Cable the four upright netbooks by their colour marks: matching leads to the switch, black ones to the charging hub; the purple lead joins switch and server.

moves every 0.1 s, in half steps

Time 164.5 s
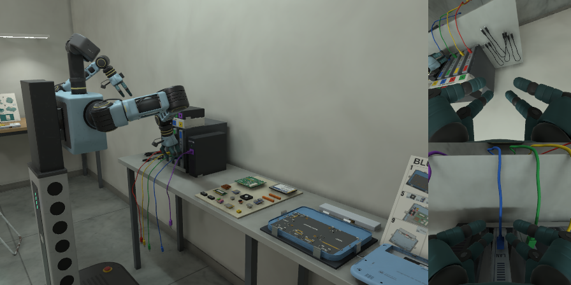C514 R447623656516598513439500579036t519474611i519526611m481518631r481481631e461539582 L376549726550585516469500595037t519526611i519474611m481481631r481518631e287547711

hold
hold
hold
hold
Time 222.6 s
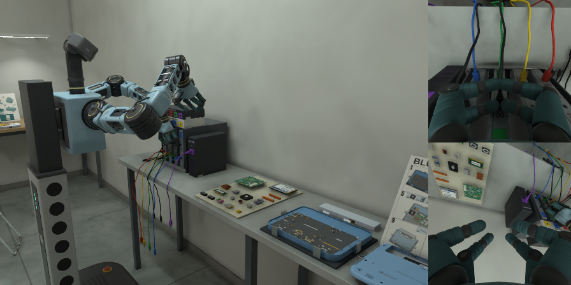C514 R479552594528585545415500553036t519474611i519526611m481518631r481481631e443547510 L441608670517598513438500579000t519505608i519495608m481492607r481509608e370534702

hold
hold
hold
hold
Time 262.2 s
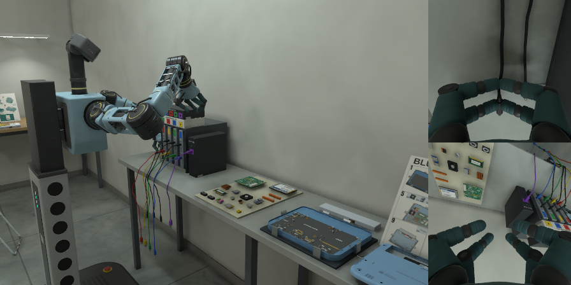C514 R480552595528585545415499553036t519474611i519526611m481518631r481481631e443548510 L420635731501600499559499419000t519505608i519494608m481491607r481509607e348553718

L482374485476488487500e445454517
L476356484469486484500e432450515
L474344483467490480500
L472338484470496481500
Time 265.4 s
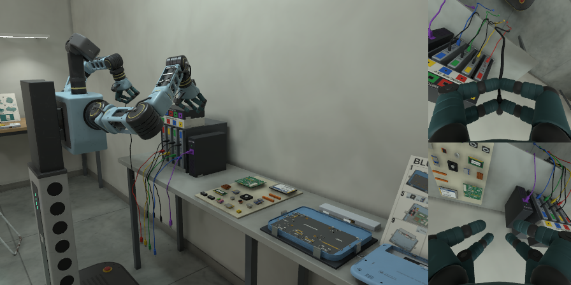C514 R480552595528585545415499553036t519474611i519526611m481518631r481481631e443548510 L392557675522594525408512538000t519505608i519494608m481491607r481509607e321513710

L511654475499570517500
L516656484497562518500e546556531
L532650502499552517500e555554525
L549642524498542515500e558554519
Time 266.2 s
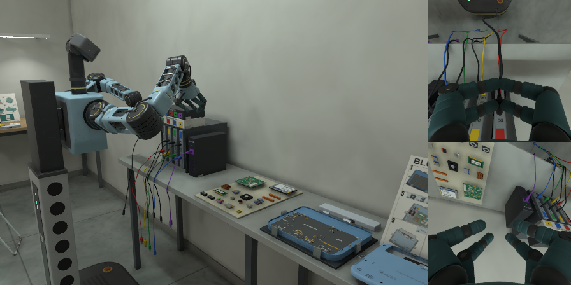C514 R480552595528585545415499553036t519474611i519526611m481518631r481481631e443548510 L408603681515598512440500580000t519505608i519494608m481491607r481509607e339530717

L564552557
L555536549503500498500
L536522532
L519510519
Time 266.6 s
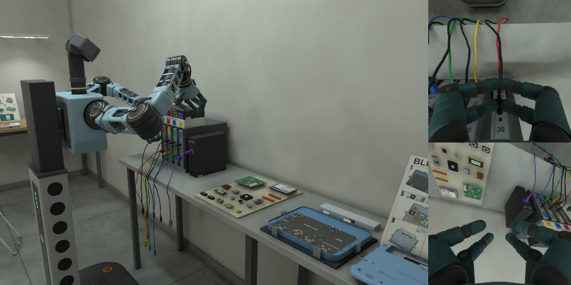C514 R480552595528585545415499553036t519474611i519526611m481518631r481481631e443548510 L417611689515598513441499580000t519505608i519494608m481491607r481509607e344535717

hold
hold
L498498501
hold
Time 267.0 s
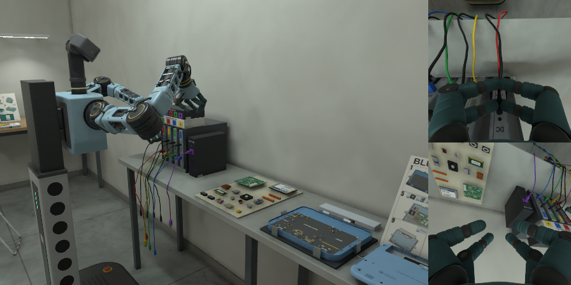C514 R480552595528585545415499553036t519474611i519526611m481518631r481481631e443548510 L418611690516598513440499580000t519505608i519494608m481491607r481509607e345535717

hold
hold
L503498505499500498500
L510498508
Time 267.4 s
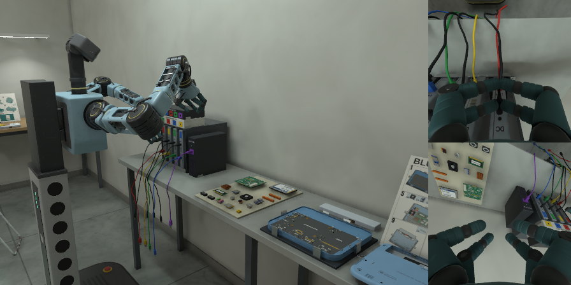C514 R480552595528585545415499553036t519474611i519526611m481518631r481481631e443548510 L419611690516598513440499580000t519505608i519494608m481491607r481509607e345535717

L513498511
L513498511499498498500
L512496512
L511494510
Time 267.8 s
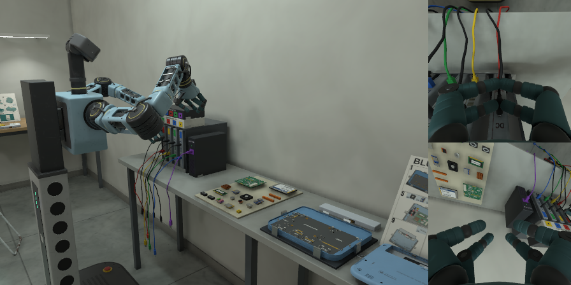C514 R480552595528585545415499553036t519474611i519526611m481518631r481481631e443548510 L421611692517598513440500580000t519505608i519494608m481491607r481509607e346536717

L509494507
hold
hold
L506496506
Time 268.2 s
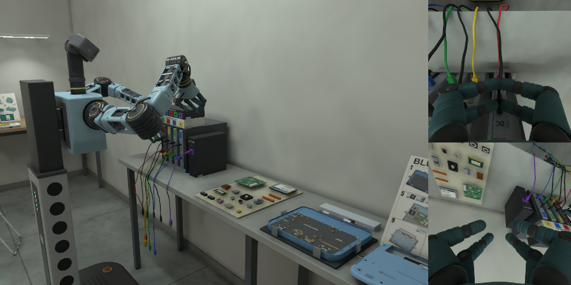C514 R480552595528585545415499553036t519474611i519526611m481518631r481481631e443548510 L421611692517598513439500580000t519505608i519494608m481491607r481509607e346536717

hold
hold
L511496510
L514496512
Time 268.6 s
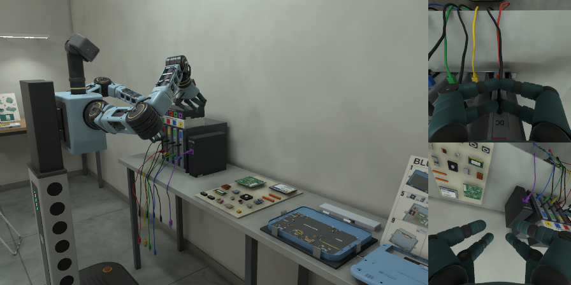C514 R480552595528585545415499553036t519474611i519526611m481518631r481481631e443548510 L422610692517598513439500580000t519505608i519494608m481491607r481509607e346536717

L519496516
L521496520
L520496518
L523498519
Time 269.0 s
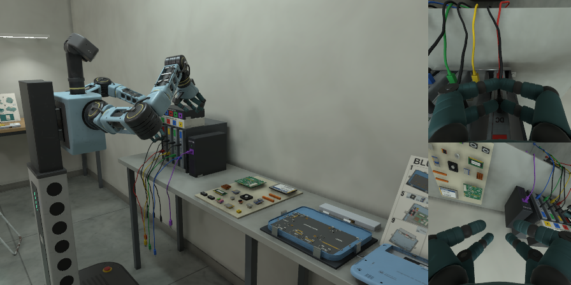C514 R479552594528585545415500553036t519474611i519526611m481518631r481481631e443548510 L423610693517598513440500580000t519505608i519494608m481491607r481509607e347536717

hold
hold
hold
hold
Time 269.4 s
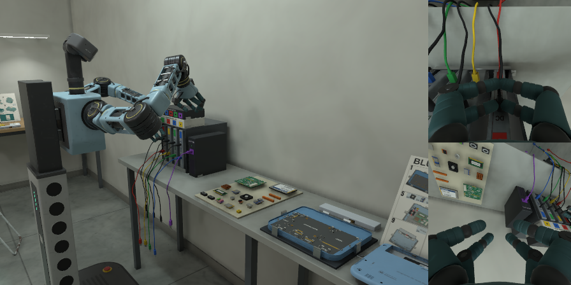C514 R479552594528585545415500553036t519474611i519526611m481518631r481481631e443547510 L423609693517598513439500580000t519505608i519494608m481491607r481509608e347536716

hold
hold
hold
hold
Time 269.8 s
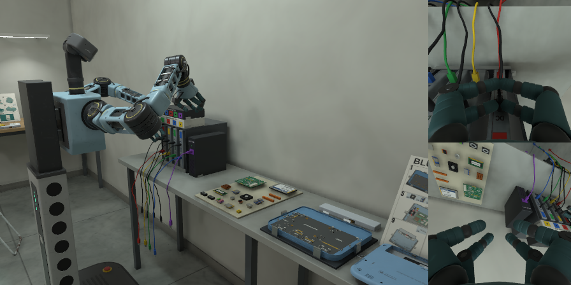C514 R479552594528585545415500553036t519474611i519526611m481518631r481481631e443547511 L423609693518598513439500580000t519505608i519494608m481491607r481509608e347536716

hold
hold
hold
hold
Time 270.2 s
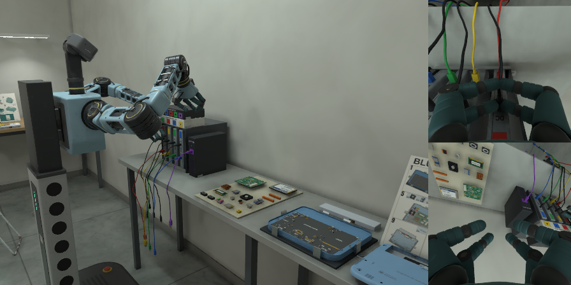C514 R479552594528585545415500553036t519474611i519526611m481518631r481481631e444547511 L423609693518598513439500580000t519505608i519494608m481491607r481509608e347536716

hold
hold
hold
hold
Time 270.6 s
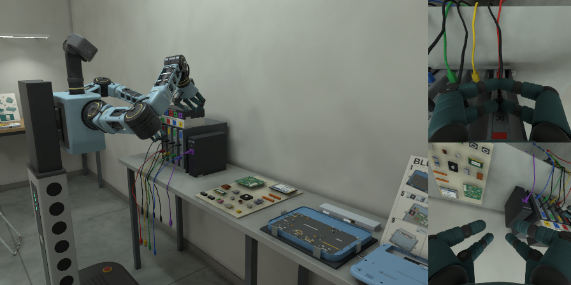C514 R479552594528585545415500553036t519474611i519526611m481518631r481481631e444547511 L423609693518598513439500580000t519505608i519494608m481491607r481509608e347536716

hold
hold
hold
hold
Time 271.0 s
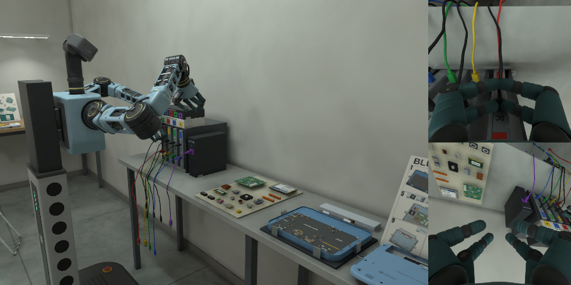C514 R479552594528585545415500553036t519474611i519526611m481518631r481481631e444547511 L423609693518598513439500580000t519505608i519494608m481491607r481509608e347536716

hold
hold
hold
hold
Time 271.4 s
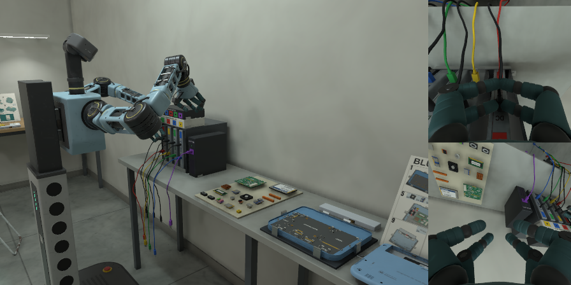C514 R479552594528585545415500553036t519474611i519526611m481518631r481481631e444547511 L423609693518598513439500580000t519505608i519494608m481491607r481509608e347536716

hold
hold
hold
hold
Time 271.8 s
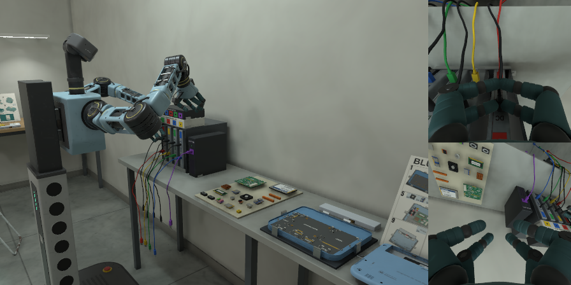C514 R479552594528585545415500553036t519474611i519526611m481518631r481481631e444547511 L423609693518598513439500580000t519505608i519494608m481491607r481509608e347536716

hold
hold
hold
hold
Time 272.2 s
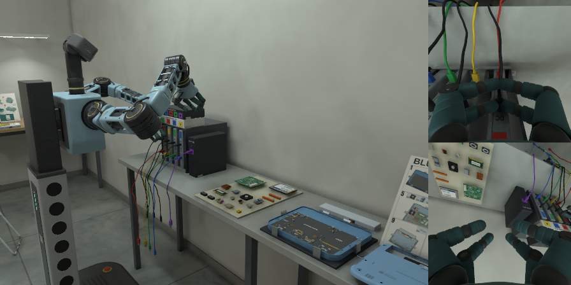C514 R479552594528585545415500553036t519474611i519526611m481518631r481481631e444547511 L423609693518598513439500580000t519505608i519494608m481491607r481509608e347536716

hold
hold
hold
hold
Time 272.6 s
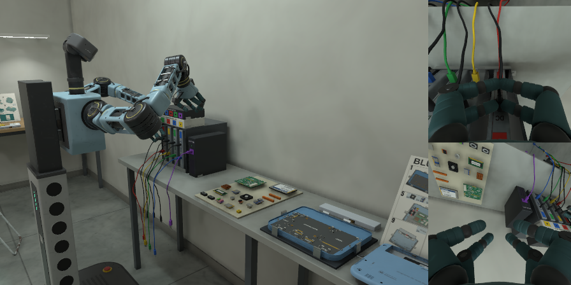C514 R479552594528585545415500553036t519474611i519526611m481518631r481481631e444547511 L423609693518598513439500580000t519505608i519494608m481491607r481509608e347536716

hold
hold
hold
hold
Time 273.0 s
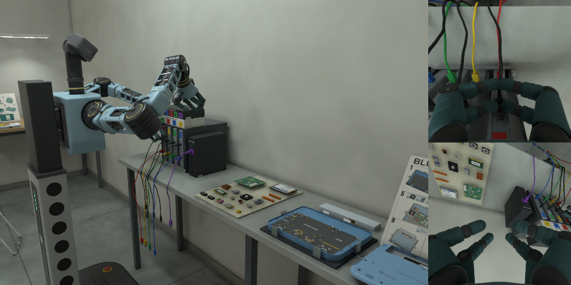C514 R479552594528585545415500553036t519474611i519526611m481518631r481481631e444547511 L423609693518598513439500580000t519505608i519494608m481491607r481509608e347536716

hold
hold
hold
L519500516
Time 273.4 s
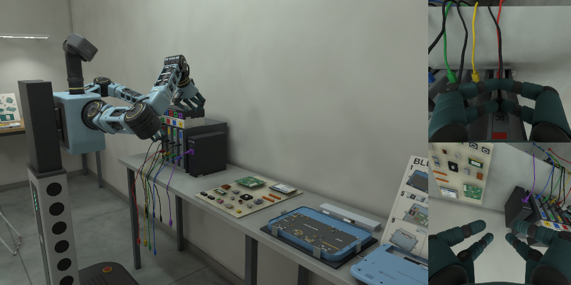C514 R479552594528585545415500553036t519474611i519526611m481518631r481481631e444547511 L423609693518598513439500580000t519505608i519494608m481491607r481509608e347536716

L510500508t500487487i500519479m500519481r500481480
L501498502t500498495i500507491m500508492r500492492
L497498499t500511500i500491500m500494500r500506500
Lt500514502i500486502m500489502r500510502
